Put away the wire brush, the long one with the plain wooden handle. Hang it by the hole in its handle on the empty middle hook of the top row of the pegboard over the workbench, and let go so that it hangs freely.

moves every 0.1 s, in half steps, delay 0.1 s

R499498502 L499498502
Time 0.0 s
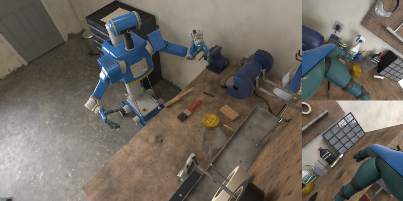C553 R417742400598518500500505400096t515488623i521606624m504606625e341793477 L554705475450527418414491550096t515512623i521394624m504394625e554765566

E504510
E513534
R499496502 E525568
E536599
E543617
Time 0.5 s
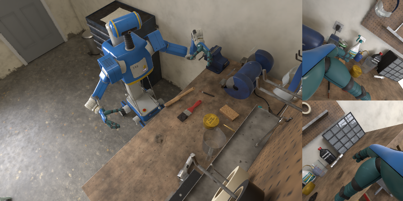C553 R417742400598518500500505400096t515488623i521606624m504606625e341793477 L554705475450527418414491550096t515512623i521394624m504394625e554765566

E544618
E537601
E525569
hold
hold
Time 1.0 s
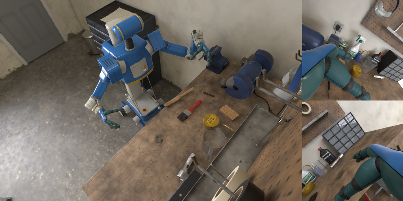C553 R417742400598518500500505400096t515488623i521606624m504606625e341792477 L554705475450527418414491550096t515512623i521394624m504394625e554765566

hold
hold
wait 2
L488500495506502492500t500499500i500501500m500502500
L478502486514506483500t500495501i500503501
L462504473525508474500t500496501i500503501m500504500
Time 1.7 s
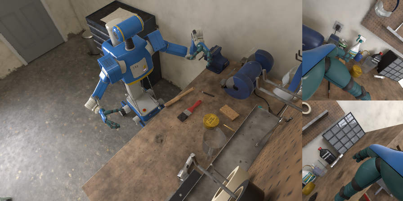C553 R417742400598518500500505400096t515488623i521606624m504606625e341792477 L554706475450529419414492550096t515512623i521395624m504394625e554764566

L453508465532510469500t500488502i500509502
L447508460535512465500t500476503i499517503m500507501
L441510458537512460500t500495500i500504500m500505500
L440512457538512459500i500499499m500504500
L440514457541514458500t500506498i500502498m500509499
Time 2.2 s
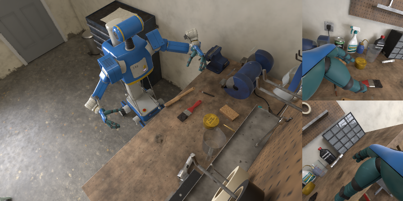C553 R417742400598518500499505400096t515488623i521606624m504606625e341792477 L542710466456563436418501557073t515493626i521409627m504402626e559747559

L441512458539514460500t500500499i500502499m500505500
Re501500498 L440512457538512459500t500496500i500506500m500509500e484416429
L438514455538512459500t500495500i500504500m500505500e479406438
L438514455539512460500t500490500i500509500m500505500e471396441
L437516457538512461500t500496500i500503500m500505500e461398441
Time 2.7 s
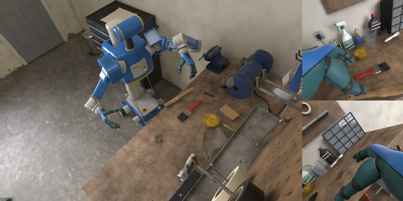C553 R417742400598518500499505400096t515488623i521606624m504606625e341793477 L527715455481593468427508568069t515496625i521412626m504412625e556725542

L437518457537514460500t500496500i500504500m500505500e449404436
L438520455538514459500t500497500i500504500m500505500e438412431
L440518457538512461500t500496500m500504500e425416431
L438520458538512461500t500499500i501500500m500501500e412420430
L440524459537514460500t500491499i500506499m500504499e402428433
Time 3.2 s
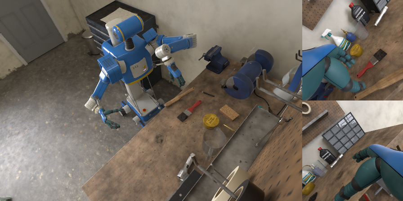C553 R417742400598518500499505400096t515488623i521606624m504606625e341793477 L514720446511599500437507577055t515489625i521419626m504418625e542700524

L444534460535514462500t500498500i500501500m500501500e401444437
L455546467531512466500t500493499i500505499m500503499e406460446
L477556483519506477500t500503500i500498500m500499500e443482468
L502558501508502491500e488504490
L514550512m500499501
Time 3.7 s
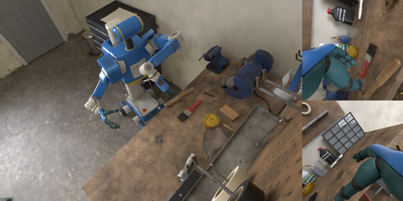C553 R416743399598518500500505400096t515488623i521606624m504606625e341793477 L501731436545585528447500585045t516482624i521423625m504422625e519687510

L514538512
L505518507
hold
hold
L500496503
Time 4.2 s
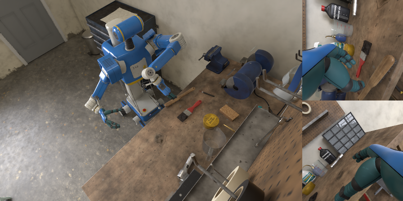C553 R417742400598518500500505400096t515488623i521606624m504606625e341793477 L503740437545585528447500585050t515486624i521421625m504421625e522690510

hold
hold
hold
L500494506
hold
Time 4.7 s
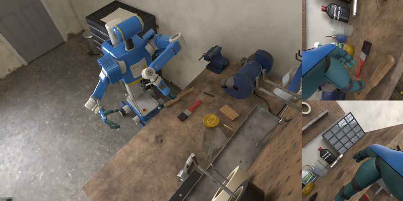C553 R416742400598518500500505400096t515488623i521606624m504606625e341793477 L503740437545585528447500585050t515486624i521421625m504421626e522690510

hold
hold
L506512508
L512528513
L520546520
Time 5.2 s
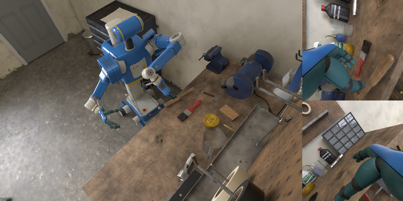C553 R416742400598518500500505400096t515488623i521606624m504606625e341793477 L504741438545585528447500585050t515486624i521421625m504421626e522690511

L525556524
L526556525
L522550521t500499500
L515540516e513514503
L512534513t500498500i500501500m500501500
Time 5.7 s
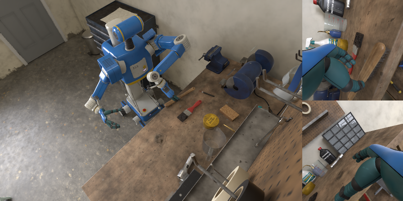C553 R417742400598518500500505400096t515488623i521606624m504606625e341793477 L510755443545585528447500585050t515485624i521421625m504421626e529696513

L511528509t500499500
L509528508
L508526506i500501500m500501500
L506520508
L503512505
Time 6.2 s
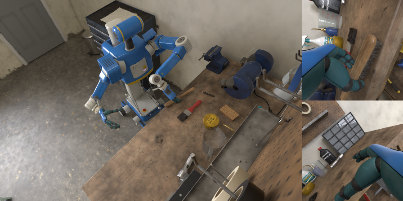C553 R417742400598518500500505400096t515488623i521606624m504606625e341793477 L512762445545585528447500585048t515484624i521422625m504422625e532699513

hold
L500498503
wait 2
Lt500495500i500505500m500505500
hold
Li500505500m500505500
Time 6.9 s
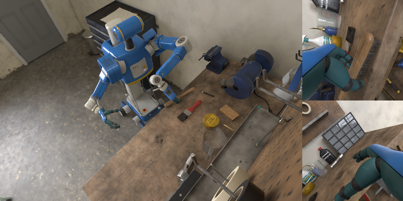C553 R416742400598518500500505400096t515488623i521606624m504606625e341793477 L512764445545585528447500585045t516483624i521423625m504424625e532700513

Lt500496500i500505500m500505500
Li500505500m500505500
Lt499496500i500505500m500506500
Lt499496500i500505500m500506500
Lt500496500i500505500m500506500
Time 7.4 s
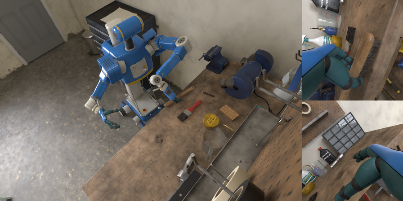C553 R416742400598518500500505400096t515488623i521606624m504606625e341793477 L513764445545585528447500585029t515477624i521433625m504433626e532700513

Lt500501500i500505500m500501499
Li500505500m500500499
Lt500492499i500504499m500504499
Lt502476493i500512495m500509497
Lt504463486i499520491m500513495
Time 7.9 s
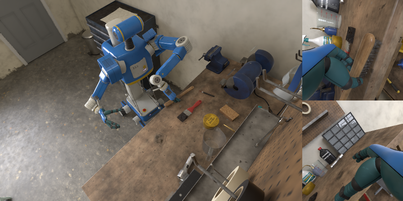C553 R416742400598518500500505400096t515488623i521606624m504606625e341793477 L512764445545585528447500585026t515477624i521438626m504435625e532700513

Lt504461483i499522490m500515494
Li499522490
Li498522490m501516493
Lt504465485
hold
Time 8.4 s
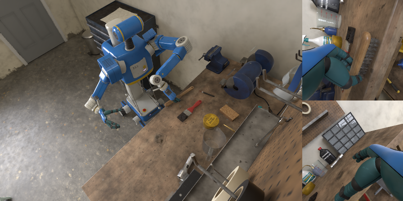C553 R416742400598518500500505400096t515488623i521606624m504606625e341793477 L513764445545585528447500585020t516472623i522439625m504435626e532700513

hold
L500482503
L500464503t501465485m501514494
L500446503
L500436503
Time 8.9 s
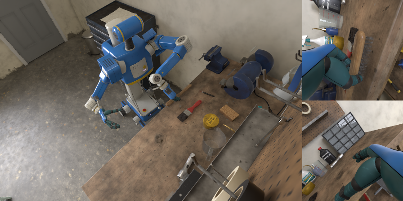C553 R417742400598518500500505400096t515488623i521606624m504606625e341793477 L513760445545585528447500585019t517472624i516439624m503437625e532699514

L499428504t500465484i504523490e490464512
L496424505e487462512
L495432509e488468511
L491446513
L490462515
